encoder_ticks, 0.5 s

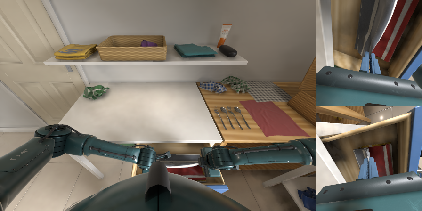R joints 67 55 -120 121 32 -59 1, 328 -225 796, 25 0 -97, -97 0 -25, 4. L joints 57 22 -107 110 35 -78 12, 331 44 795, 26 1 -96, -96 -2 -26, 4. Torso joints 470. Base. Head 0 43. Camera 112 0 1403, 73 0 -68, 0 -100 0
2814,2669,686,3427,2407,1380,2058,4,2701,2303,836,3294,2448,1155,2179,4,470,0,0,2048,2048,2537

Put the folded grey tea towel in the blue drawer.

2749,2671,674,3434,2316,1376,2112,0,2654,2295,806,3300,2387,1149,2220,0,470,0,0,2048,2049,2535
